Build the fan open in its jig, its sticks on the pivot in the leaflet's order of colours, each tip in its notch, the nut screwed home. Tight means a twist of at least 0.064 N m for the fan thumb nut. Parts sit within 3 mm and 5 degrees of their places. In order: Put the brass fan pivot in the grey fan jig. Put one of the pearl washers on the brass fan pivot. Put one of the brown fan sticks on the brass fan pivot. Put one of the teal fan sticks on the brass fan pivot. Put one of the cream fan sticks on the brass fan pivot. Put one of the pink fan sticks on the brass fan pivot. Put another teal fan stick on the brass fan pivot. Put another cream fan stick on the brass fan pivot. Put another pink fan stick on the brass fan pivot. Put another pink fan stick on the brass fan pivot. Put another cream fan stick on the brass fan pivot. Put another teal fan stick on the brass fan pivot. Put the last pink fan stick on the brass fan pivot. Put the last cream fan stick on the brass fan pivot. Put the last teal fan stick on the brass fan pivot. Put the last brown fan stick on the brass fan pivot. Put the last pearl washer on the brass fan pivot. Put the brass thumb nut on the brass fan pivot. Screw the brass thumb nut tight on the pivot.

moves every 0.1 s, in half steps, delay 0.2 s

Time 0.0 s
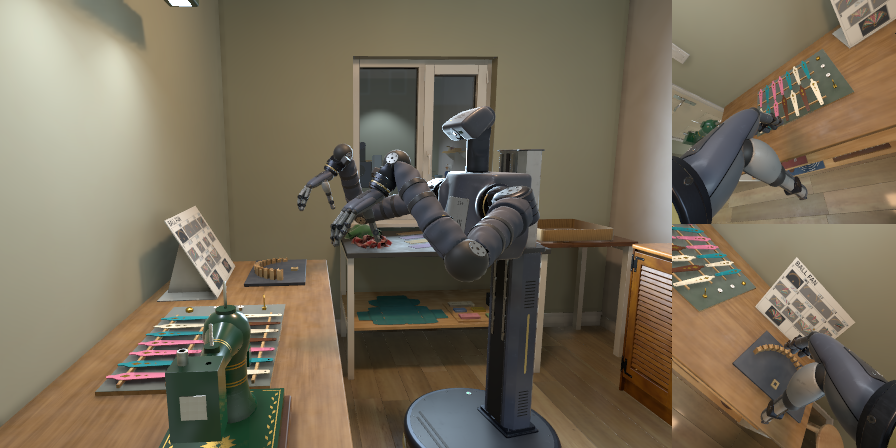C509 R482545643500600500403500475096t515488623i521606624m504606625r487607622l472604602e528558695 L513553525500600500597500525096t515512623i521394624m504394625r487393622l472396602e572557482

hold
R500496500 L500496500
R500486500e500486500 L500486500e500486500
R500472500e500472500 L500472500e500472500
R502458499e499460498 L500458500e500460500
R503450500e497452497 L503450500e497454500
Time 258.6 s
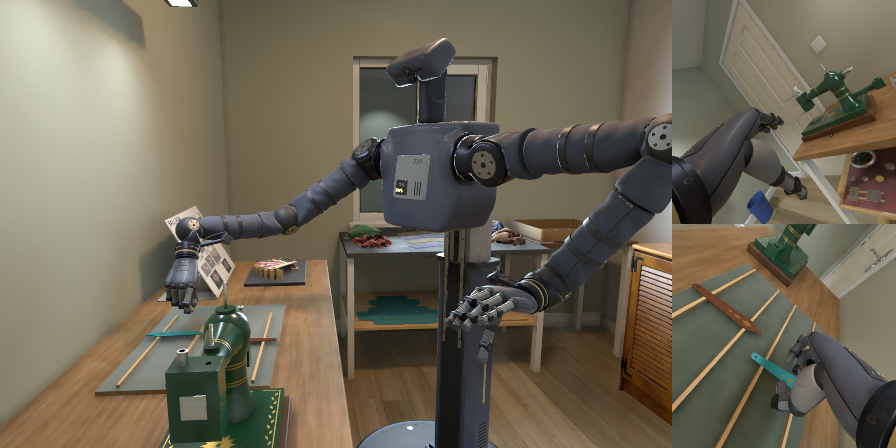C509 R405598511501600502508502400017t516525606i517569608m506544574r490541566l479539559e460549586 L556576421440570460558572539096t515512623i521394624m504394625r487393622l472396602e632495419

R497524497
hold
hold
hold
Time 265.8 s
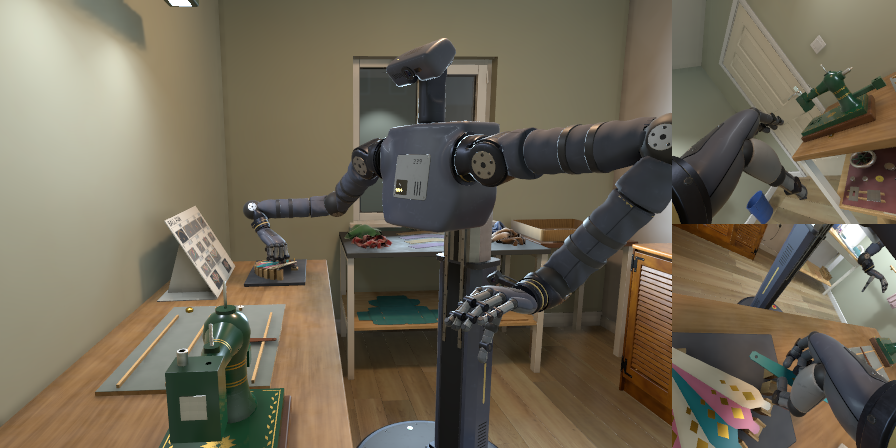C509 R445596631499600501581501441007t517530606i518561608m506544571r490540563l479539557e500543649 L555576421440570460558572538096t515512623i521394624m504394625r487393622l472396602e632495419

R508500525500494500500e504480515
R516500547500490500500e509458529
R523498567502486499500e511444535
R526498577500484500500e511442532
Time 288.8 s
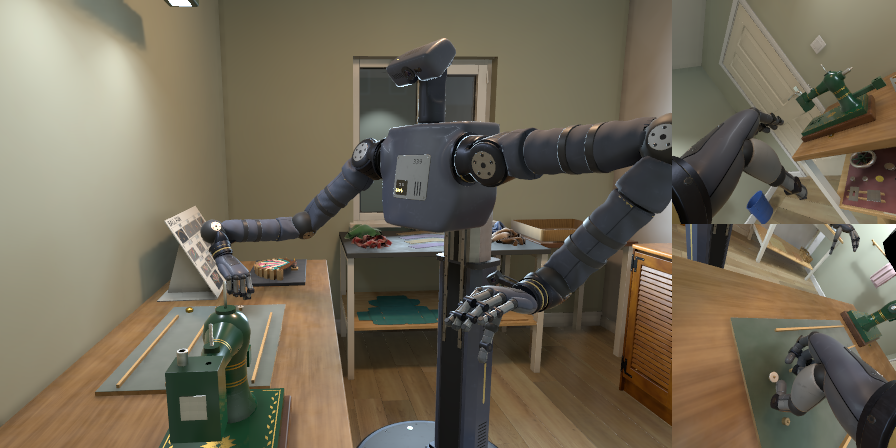C509 R428603554500600500574500433016t517525607i517569608m506544574r490540566l479539559e472557609 L556576421440570460558572539096t515512623i521394624m504394625r487393622l472396602e632495419

Re516528460
hold
hold
hold
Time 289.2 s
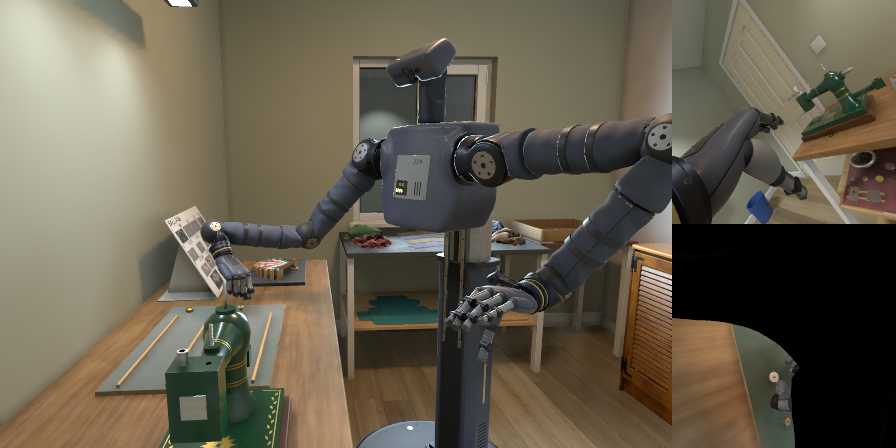C509 R428603554500600500574500433016t517525607i517569608m506544574r490540566l479539559e476564601 L556576421440570460558572539096t515512623i521394624m504394625r487393622l472396602e632495419

hold
R500508500
R500518500
R501528502e499496511
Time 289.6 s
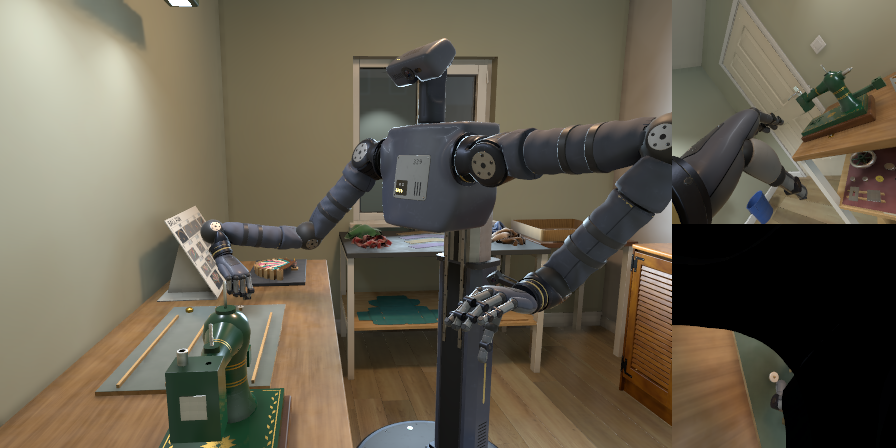C509 R428603554500600500574500433016t517525607i517569608m506544574r490540566l479539559e476564600 L555576421440570460558572538096t515512623i521394624m504394625r487393622l472396602e632495419

R501532502e495490519
R500524503e496490517
R500514500e498494510
R500506500
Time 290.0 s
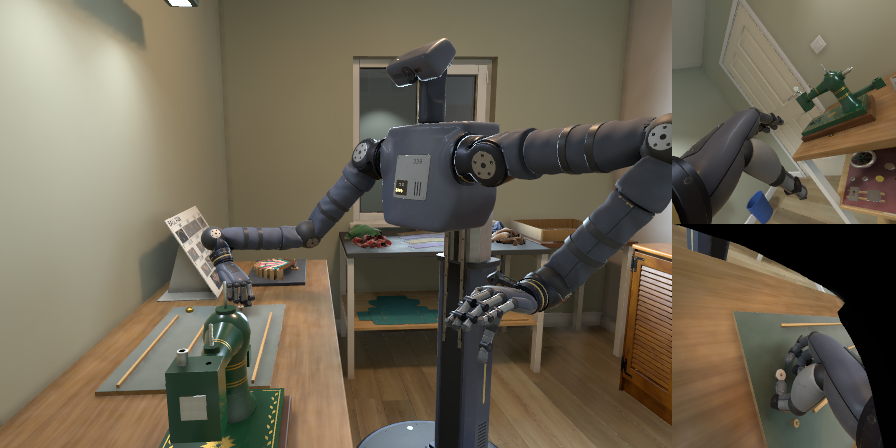C509 R428609554500600501574501433016t517525607i517569608m506544574r490540566l479539559e476563602 L555576421440570460558572538096t515512623i521394624m504394625r487393622l472396602e632495419

hold
hold
Rt501503500i501496500
Rt501504500i501495500
Ri501495500
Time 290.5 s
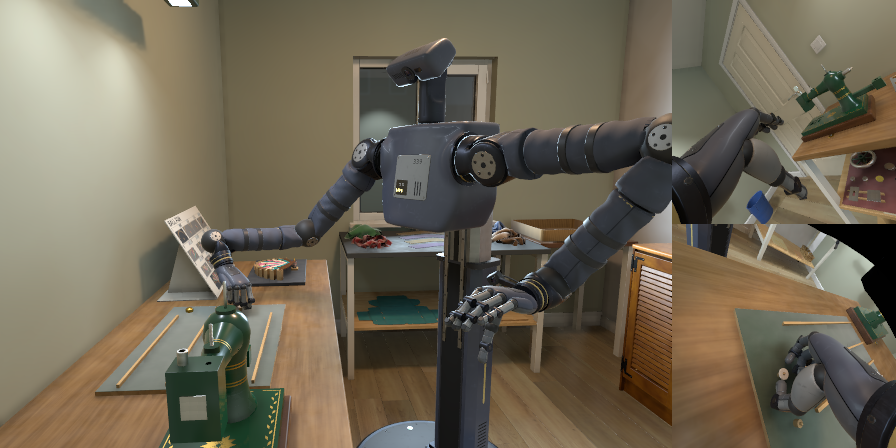C509 R428610554500600500574500433016t517525607i517569608m506544574r490540566l479539559e476562603 L556576421440570460558572539096t515512623i521394624m504394625r487393622l472396602e632495419

Rt500503500i500495500
Ri500495500
Rt500502500i500495500
Rt500503500i501495500
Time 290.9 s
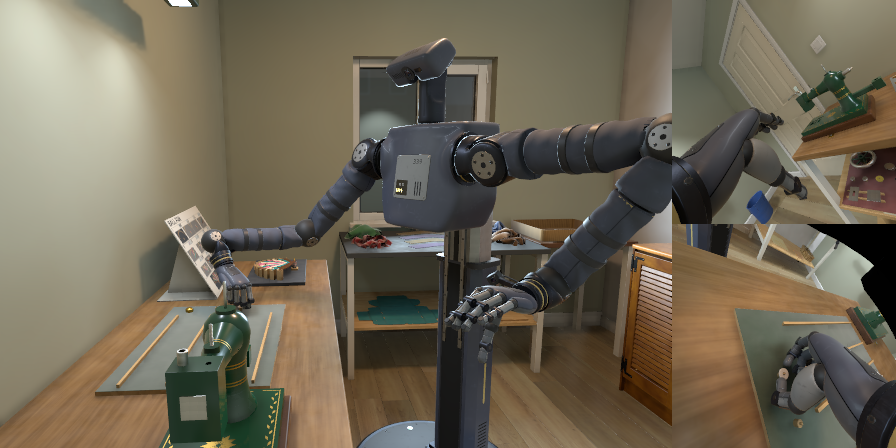C509 R428610554500600500574500433009t518529607i518563608m506544574r490540566l479539559e476562603 L555576421440570460558572539096t515512623i521394624m504394625r487393622l472396602e632495419

Rt500504500i501495500
Rt500501499i500499499
Rt500503497i500497497m500500497r500500498l500500498
Rr500500497
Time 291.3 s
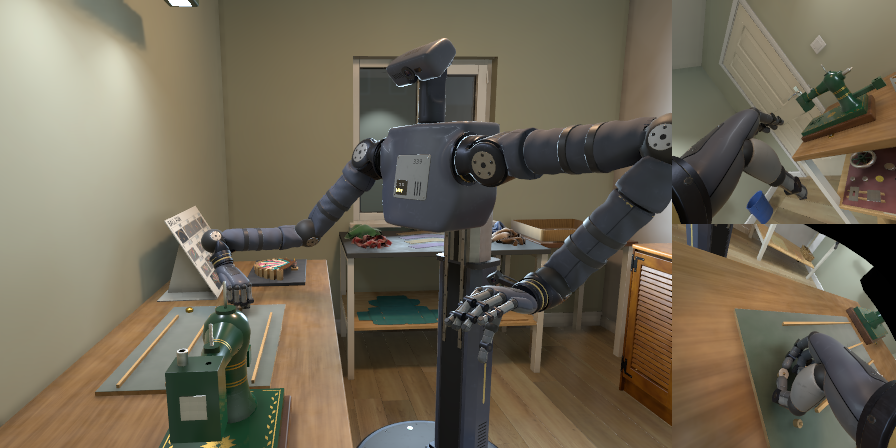C509 R428610554500600500574500433005t517531607i518559608m506544574r490540566l479539559e476562603 L556576421440570460558572538096t515512623i521394624m504394625r487393622l472396602e632495419

Rt501504498i501495498m500500497l500500497
Rm500500497r500500497e495494509
Rt500503499m500500497r500500497l501501498
R500500500m500500497l501501498e495492509
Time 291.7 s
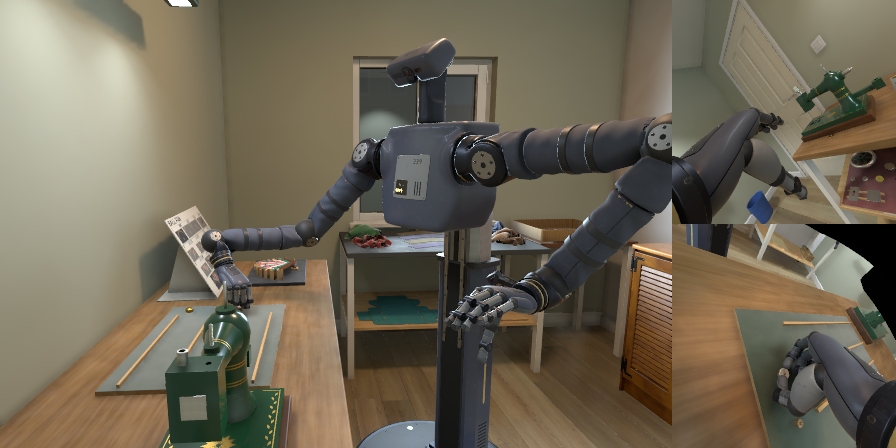C509 R428610554500600500574500433004t518532606i518559607m506544571r490540563l479540557e476562604 L555576421440570460558572538096t515512623i521394624m504394625r487393622l472396602e632495419

R500496500m500500497r500500497l500501498e496492508
R500488500
R500478500t500502498i501496498m500501498r499501498l500500498
R498468501r499502500l500500499e492486515
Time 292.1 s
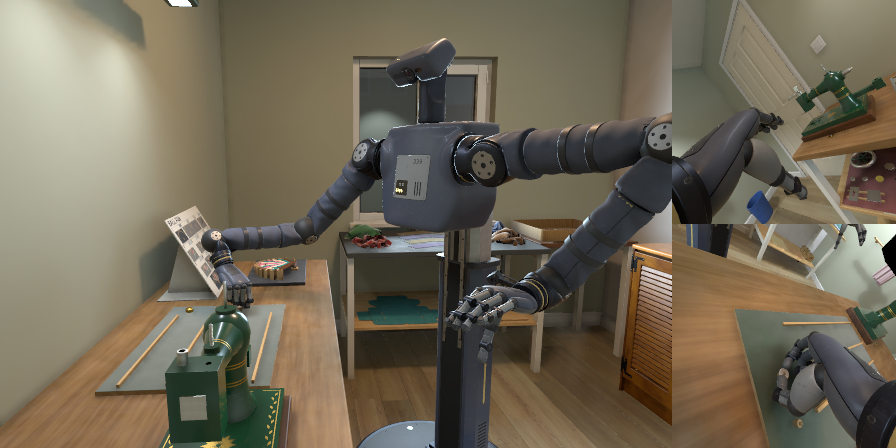C509 R428610554500600500574500433004t518532607i518558608m507544567r491540560l479541554e475561606 L555576421440570460558572538096t515512623i521394624m504394625r487393622l472396602e632495419

R501450507500502500500i500497499m500500501l500500501e486472536
R505438522500506500500r500500501e490464553
R512450552499518498500m500499502r500500501e513470575
R521472581499528498500
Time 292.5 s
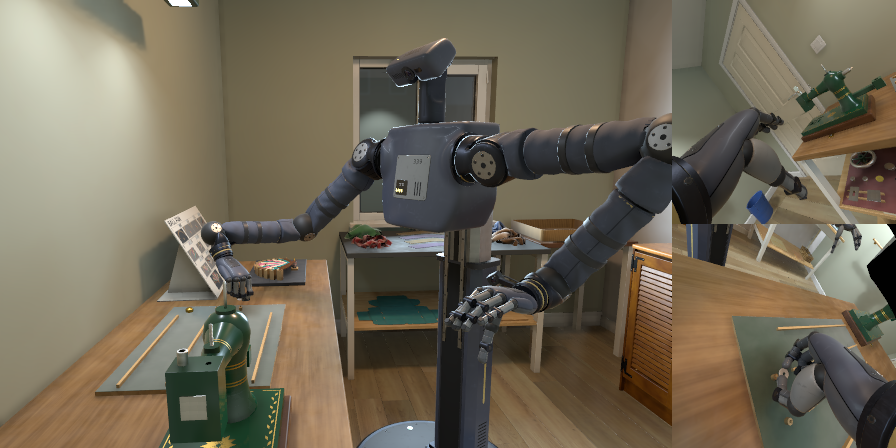C509 R428603554499600500574501433004t518532607i519559608m507545566r490542559l478541553e473557610 L555576420440570460558572539096t515512623i521394624m504394625r487393622l472396602e632495419

R524488597499532498500i501496498
R525496602499534498500
R524502603500534500500i501495497m500501499r500500499
R525502602500534500500t500503498m500501498r500500498l501500499
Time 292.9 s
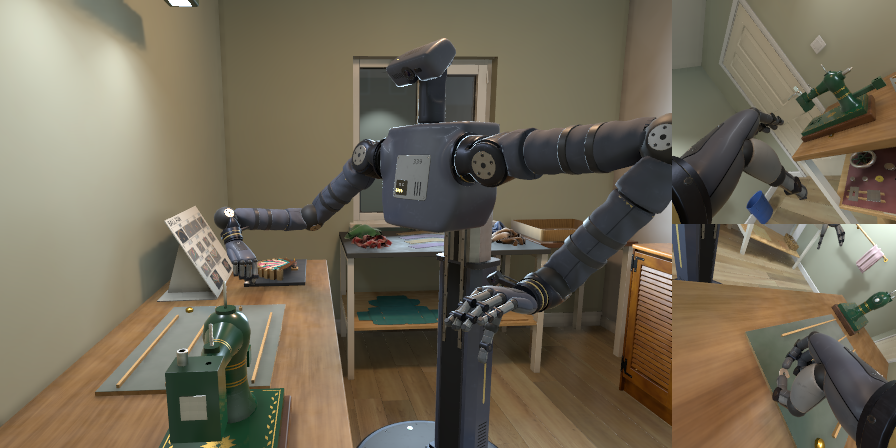C509 R432595570500600500561500420004t518532607i518559608m507544568r490542560l478541554e480552628 L555576421440570460558572538096t515512623i521394624m504394625r487393622l472396602e632495419

R525500602500534500500
R525500602502534499500m500500498r500501498l500500498e580494545
R525502602502534499500
R525502602502534499500
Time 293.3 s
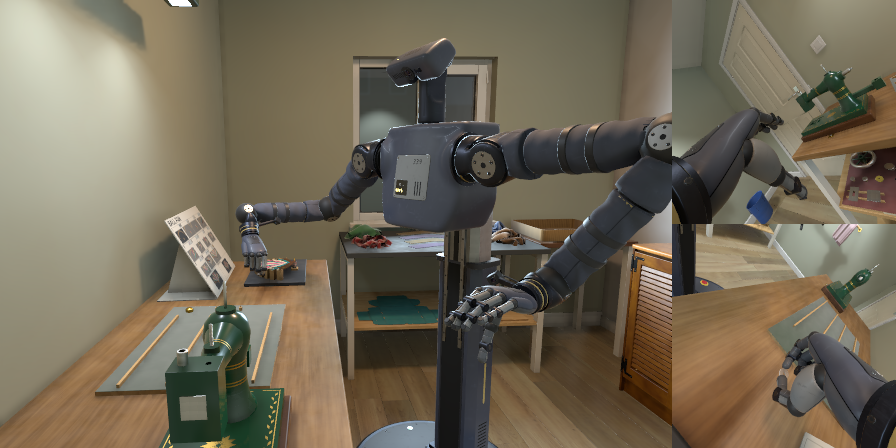C509 R437595592499600499538500407004t518532607i518559608m507545566r490542559l479541553e496546645 L555576421440570460558572538096t515512623i521394624m504394625r487393622l472396602e632495419

R527502603502534499500
R527502603502534499500
R525504602502534499500
R525504602502534499500
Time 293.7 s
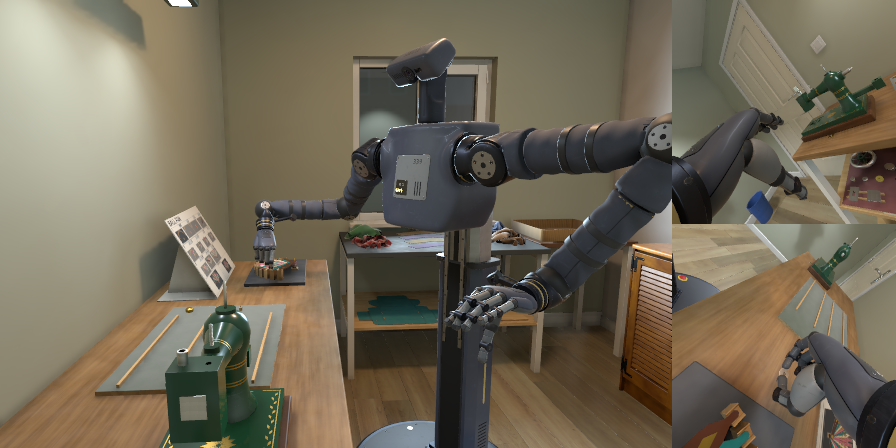C509 R443595614499600499513499401004t518532607i518559608m507544565r490542557l478541552e513547651 L556576421440570460558572538096t515512623i521394624m504394625r487393622l472396602e632495419

R525502602502532499500
R527502600502532499500e540506498
R527502600500534500500
R525502599502534499500
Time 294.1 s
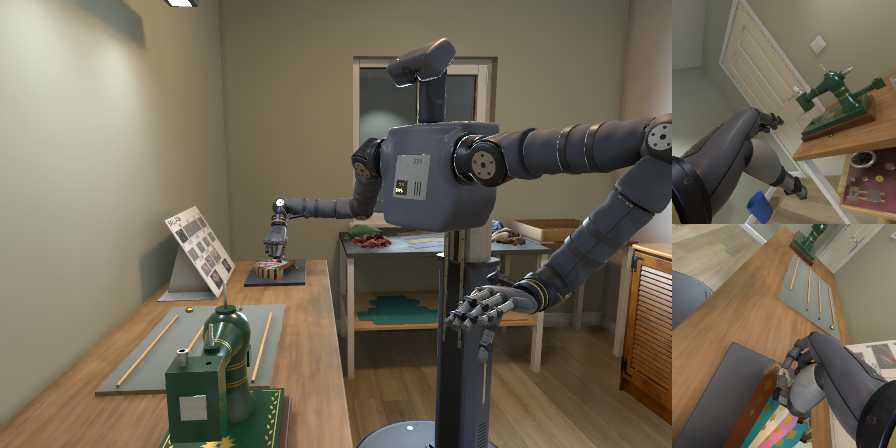C509 R448595637500600500487500401004t518532607i518559608m507544565r490542557l478541552e525547652 L556576421440570460558572538096t515512623i521394624m504394625r487393622l472396602e632495419

R521500587502530499500
R516502572502524499500
R513502549502516499500
R507500530501510502500t499502499
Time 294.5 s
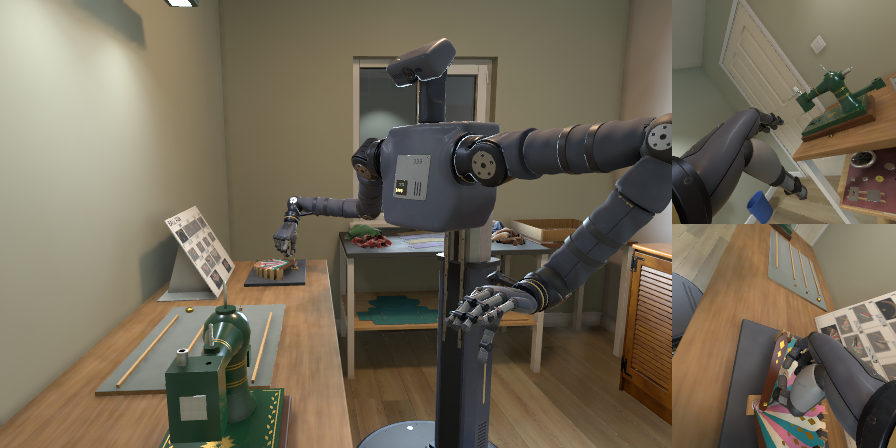C509 R454595657500600499463499407004t518532607i518559608m507544565r490542557l478541552e531547652 L556576421440570460558572538096t515512623i521394624m504394625r487393622l472396602e632495419

R503500513
R501500504502502499500t499501499i501496498m500500501r500499501l501500501
Rm500500502r500499502l501500502
Rm500500503
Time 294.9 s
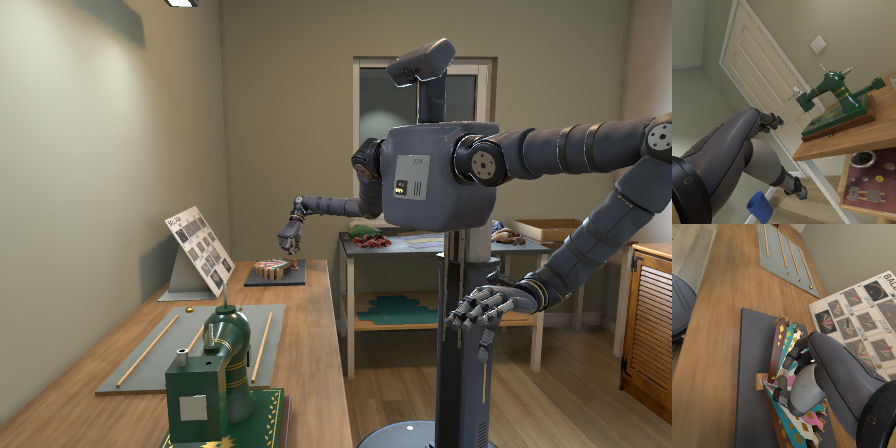C509 R456595665499600500455499411004t518532607i518559608m507544565r490542557l478541552e532546653 L556576421440570460558572538096t515512623i521394624m504394625r487393622l472396602e632495419

Rr500500502
R503506500502500499500
R504512499503500497500
R506514500503500497500
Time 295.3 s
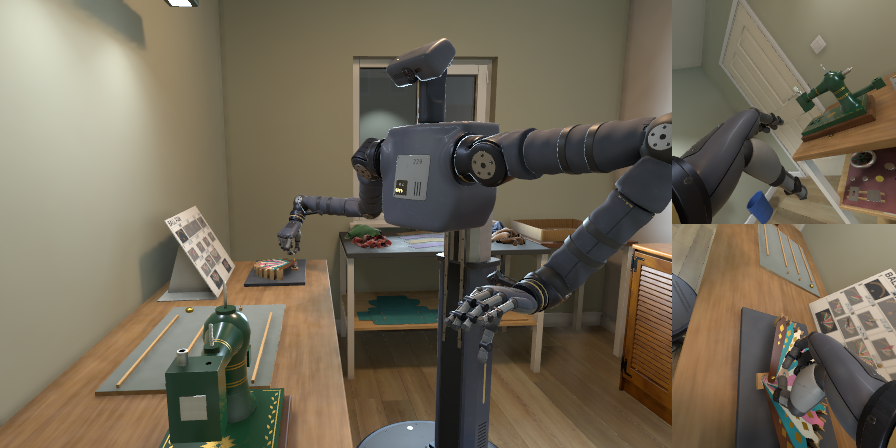C509 R456595665500600500455500411004t517532607i519559608m507544567r490542560l479541554e532546653 L555576421440570460558572538096t515512623i521394624m504394625r487393622l472396602e632495419

R506514500503500497500
R503512500503500497500
R502508499
R500506500
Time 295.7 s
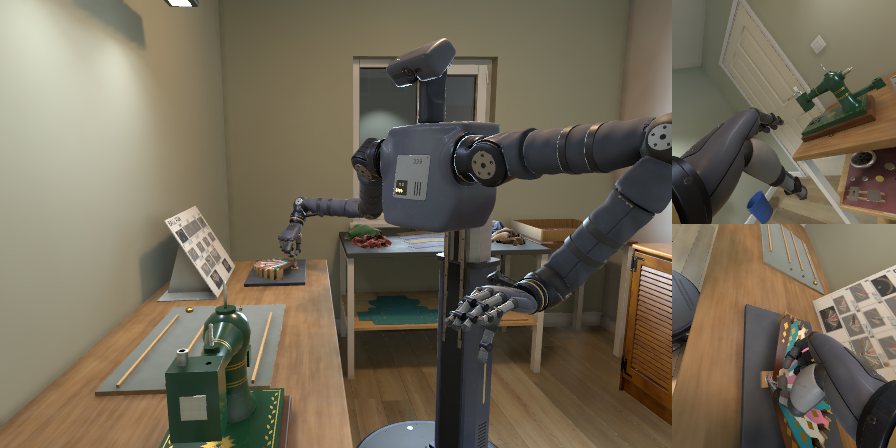C509 R457598666502600502455503411004t517532607i519559608m507544568r490542560l479541554e533547653 L555576421440570460558572538096t515512623i521394624m504394625r487393622l472396602e632495419

R500506500
R500506500
R500508500
R500508500
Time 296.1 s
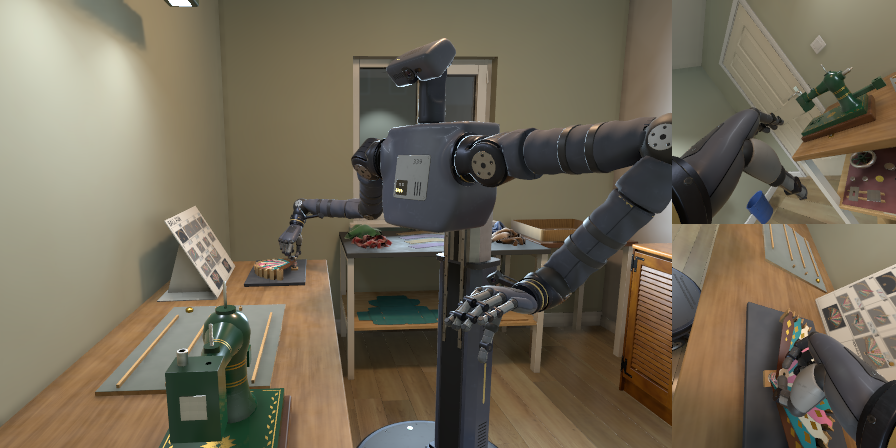C509 R457600665503600503455504411004t517532607i519559608m507544568r490542560l479541554e533547652 L556576421440570460558572538096t515512623i521394624m504394625r487393622l472396602e632495419

R500506500
R500506500
R500506500
R500504500
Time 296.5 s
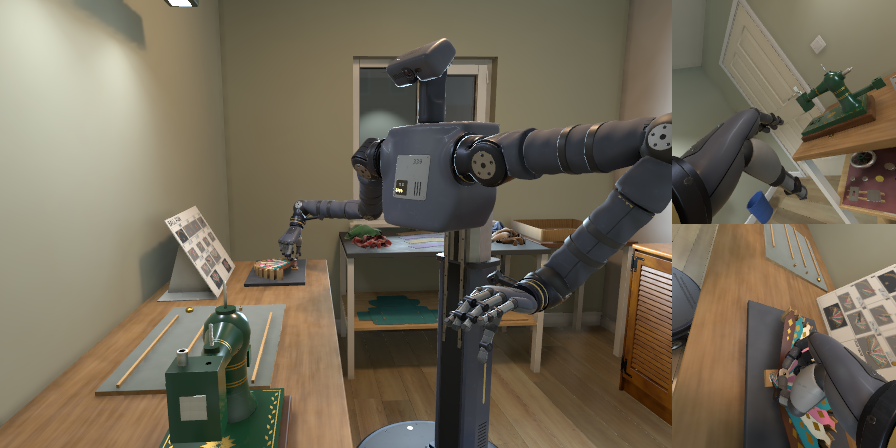C509 R457601665503600503455504411004t517532607i519559608m507544568r490542560l479541554e532547652 L555576421440570460558572538096t515512623i521394624m504394625r487393622l472396602e632495419

hold
hold
Rt500501499i500498500
Ri500499500
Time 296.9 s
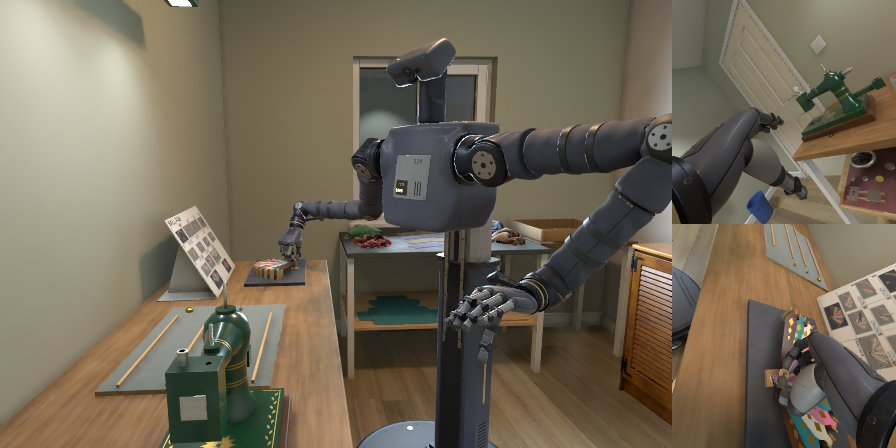C509 R457602665503600503455504411004t517532607i519558608m507544568r490542560l479541554e532548652 L556576421440570460558572539096t515512623i521394624m504394625r487393622l472396602e632495419

Rt500499500i500501500
Rt500497501i500503500
Rt500496500i500504500
Rt500495500i499506500
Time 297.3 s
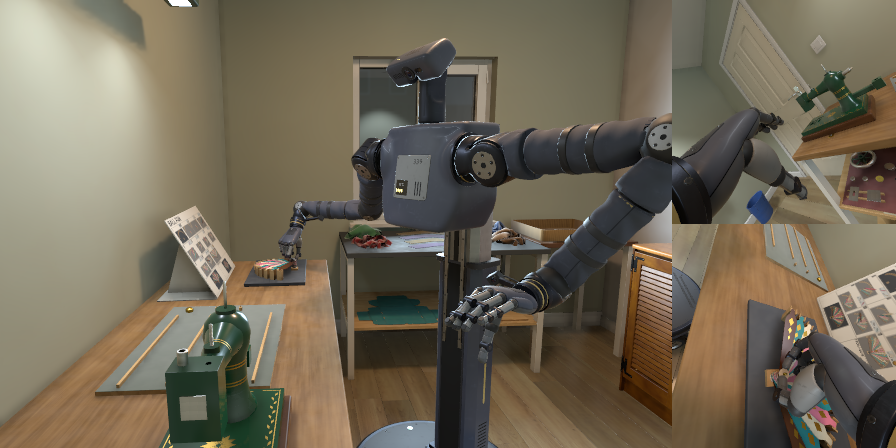C509 R457602665503600503455504411004t517532607i519559608m507544568r490542560l479541554e532548652 L556576421440570460558572539096t515512623i521394624m504394625r487393622l472396602e632495419

Rt499492499i498513500m500499503r500500502l500499502
Rt499494499i497514500m500499505r500498503l500498503
Ri498512500m500500505r500498503
Ri498508501r500499503l501499502
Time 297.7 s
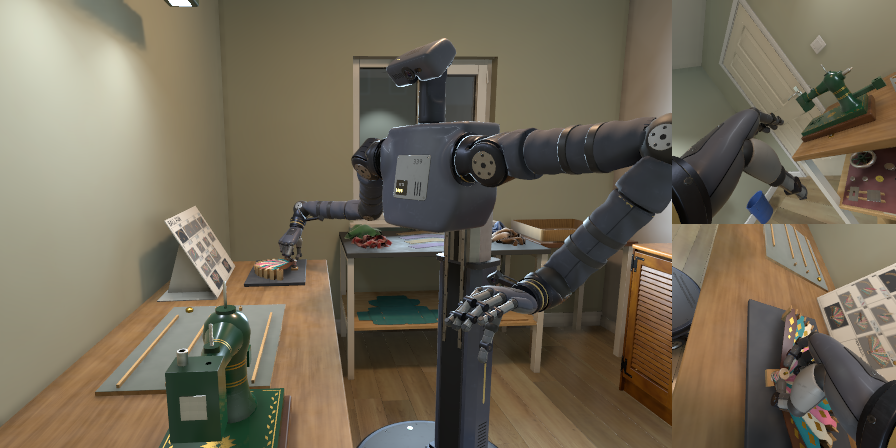C509 R457602665503600503455504411014t517525607i518565607m507544568r490542561l479540555e532548652 L556576421440570460558572539096t515512623i521394624m504394625r487393622l472396602e632495419

Rm500500502l501500502
Ri499502502r500500502
R500500500t500501500i499501502
R500490500i499499502r500500501l500500501
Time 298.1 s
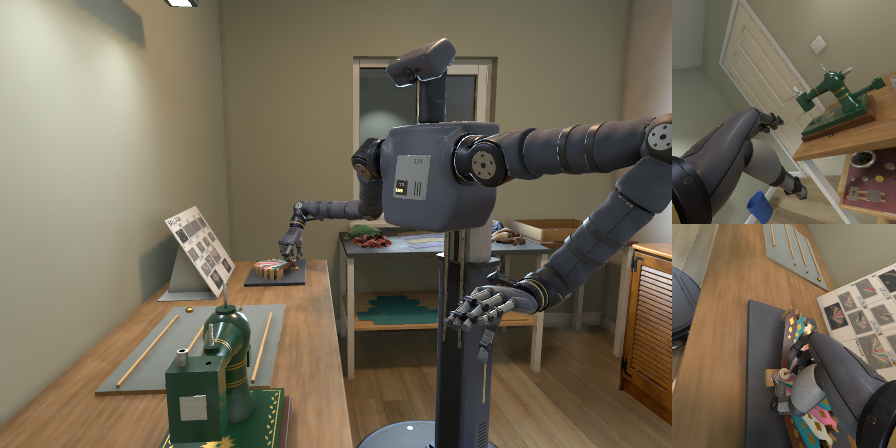C509 R457602665503600503455504411023t516522606i516576606m507544573r490540564l479538558e532548652 L556576421440570460558572538096t515512623i521394624m504394625r487393622l472396602e632495419

R499478496
R491468476500504500500i500496500
R480466451500506500500
R471478425498510501500i500497499
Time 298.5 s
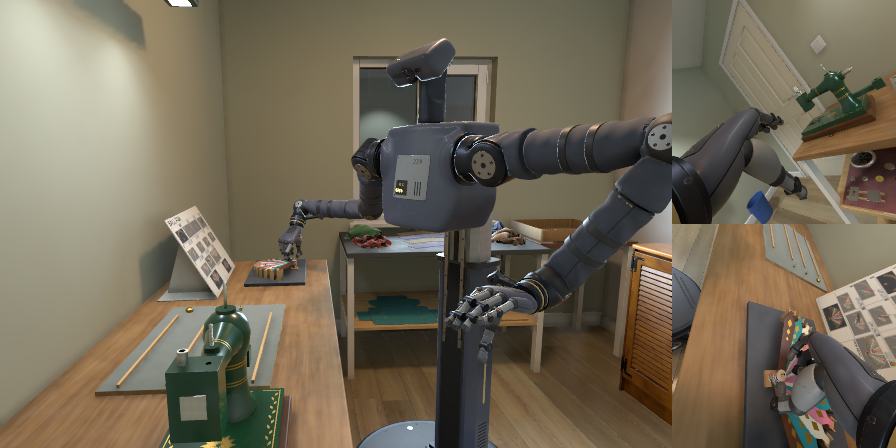C509 R457600665503600503455504411022t517522606i516576609m507543574r490540566l479539559e533547652 L555576421440570460558572538096t515512623i521394624m504394625r487393622l472396602e632495419

R463492406498514501500i500498499
R458498397498514501500
R458500397498514501500
R459500398498514501500
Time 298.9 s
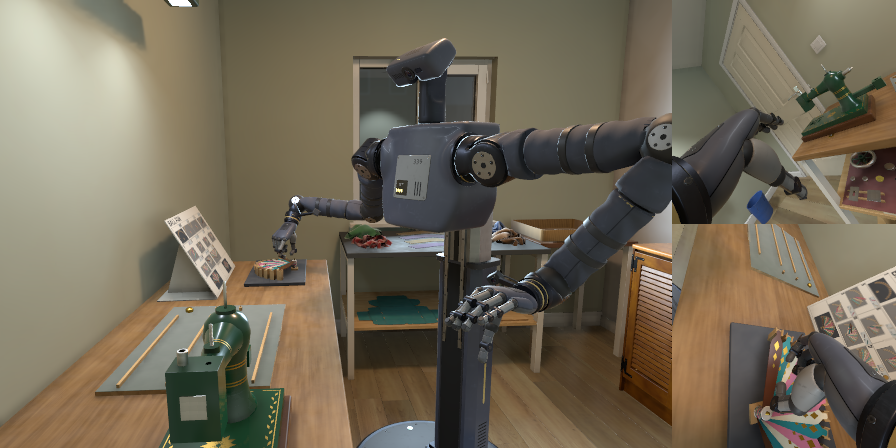C509 R452595653503600503450503414020t516523606i516572608m507543574r490540566l479539559e534550650 L556576421440570460558572539096t515512623i521394624m504394625r487393622l472396602e632495419

R459498398498514501500
R458498397498514501500
R456498398498514501500
R453498401498514501500
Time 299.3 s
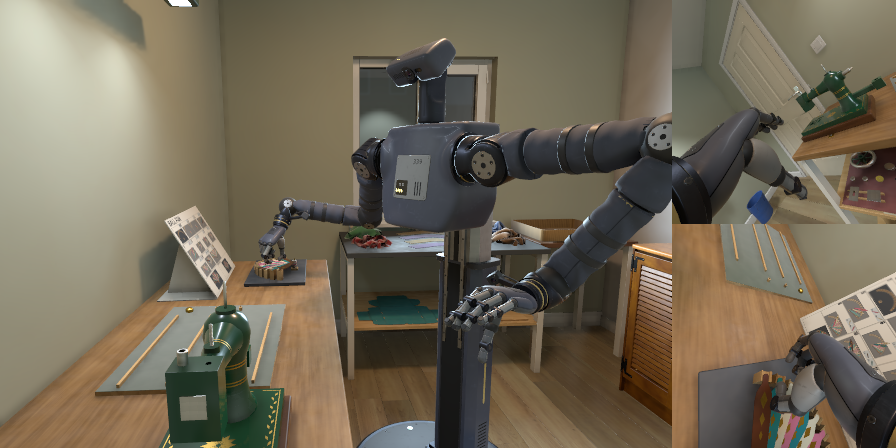C509 R442595628502600502440503420019t516523606i517571608m507543574r490540566l479539559e530555646 L556576421440570460558572539096t515512623i521394624m504394625r487393622l472396602e632495419

R452498402498514501500
R447498403500512503500
R444500406500512503500
R442500405498512501500
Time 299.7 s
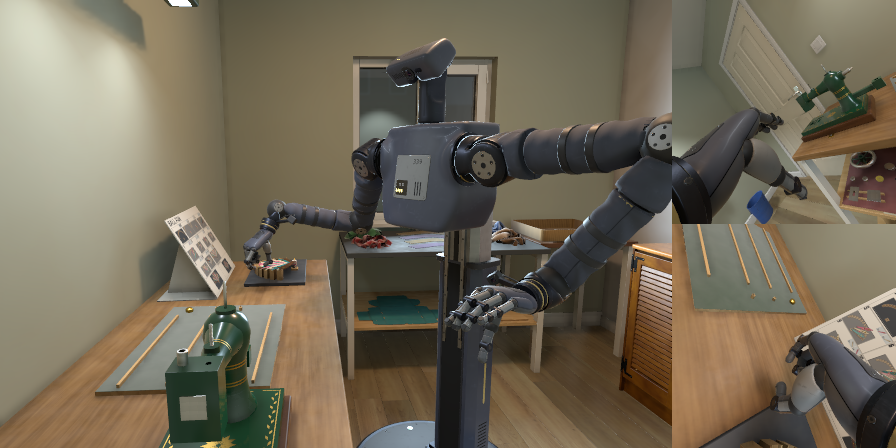C509 R432595606502600501431502427019t516523606i517571608m507543574r490540566l479539559e521559642 L556576421440570460558572538096t515512623i521394624m504394625r487393622l472396602e632495419

R440500410498512501500
R435498413498512501500
R431498414498512501500
R428498417500512503500
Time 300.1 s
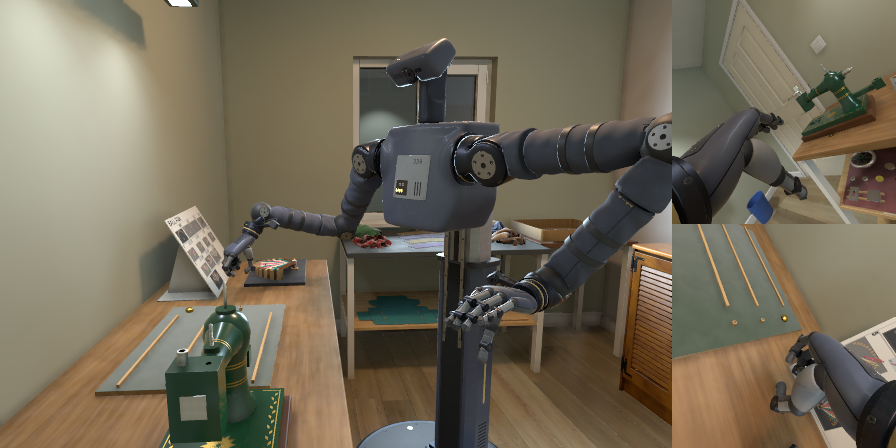C509 R419595585502600501425502434019t516523606i517571608m507543574r490540566l479539559e505563634 L556576421440570460558572538096t515512623i521394624m504394625r487393622l472396602e632495419

R426500418500510503500
R425500420500510503500
R429506421498510501500
R443524438498508501500
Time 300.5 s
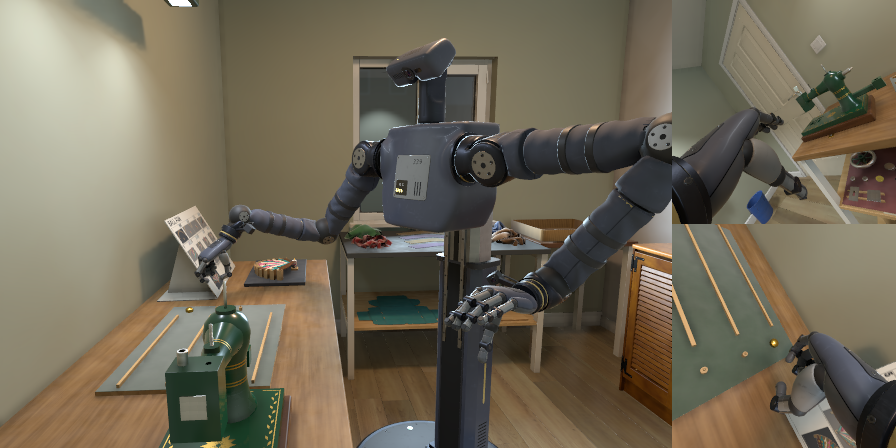C509 R403594567501600501420501440019t516523606i517571608m507543574r490540566l479539559e488564620 L555576421440570460558572538096t515512623i521394624m504394625r487393622l472396602e632495419

R461540457500506503500
R482540479
R495532494
R501518502
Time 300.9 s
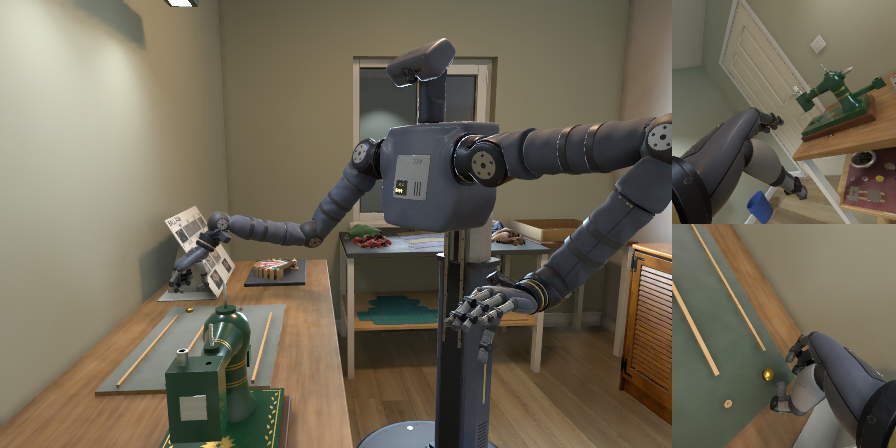C509 R390598553500600501416501445019t516523606i517571608m507543574r490540566l479539559e478564605 L555576420440570460558572539096t515512623i521394624m504394625r487393622l472396602e632495419

hold
hold
R500502500
R500508500
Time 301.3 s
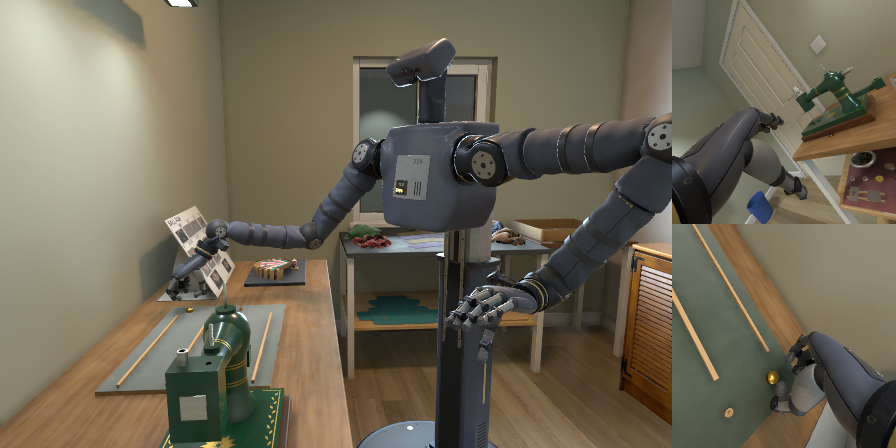C509 R390603553500600500416500446019t516523606i517571608m507543574r490540566l479539559e479565604 L555576421440570460558572538096t515512623i521394624m504394625r487393622l472396602e632495419

R501516502
R501526502
R500530503
R501530502
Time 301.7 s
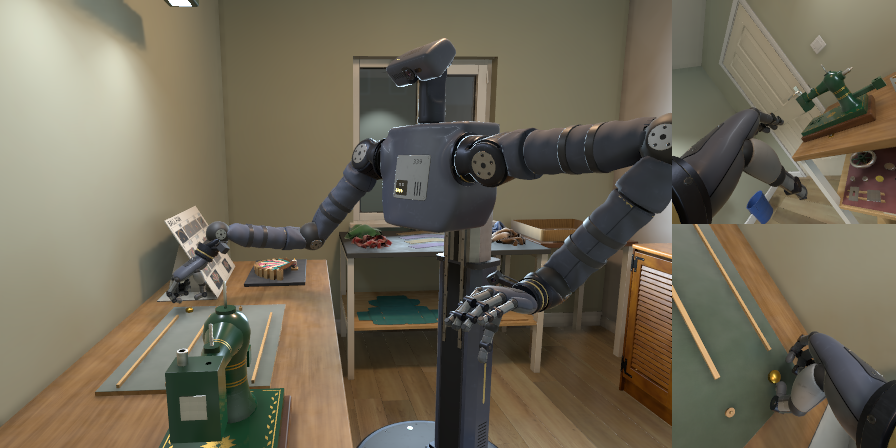C509 R390605553500600500416500446019t516523606i517571608m507543574r490540566l479539559e479565604 L555576421440570460558572538096t515512623i521394624m504394625r487393622l472396602e632495419

R501528502
R501522502
R501514502
R500506500
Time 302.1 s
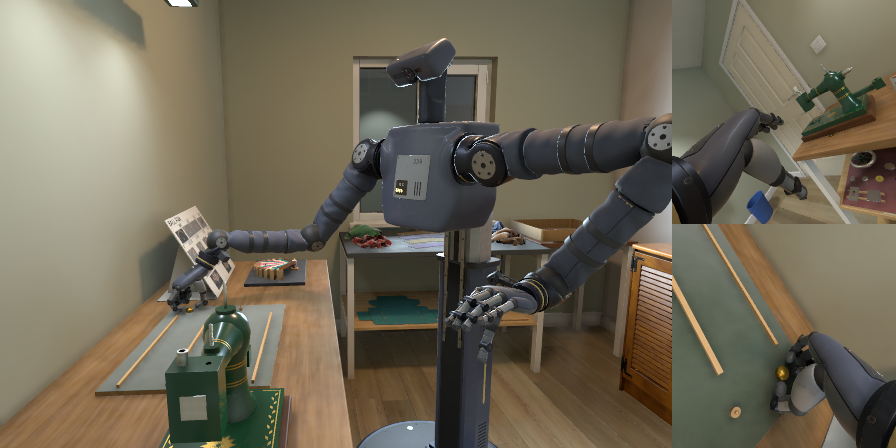C509 R390611553500600500416500446019t516523606i517571608m507543574r490540566l479539559e480566603 L555576421440570460558572539096t515512623i521394624m504394625r487393622l472396602e632495419

hold
hold
R500502500499500498500t501504500i501495500
hold
hold
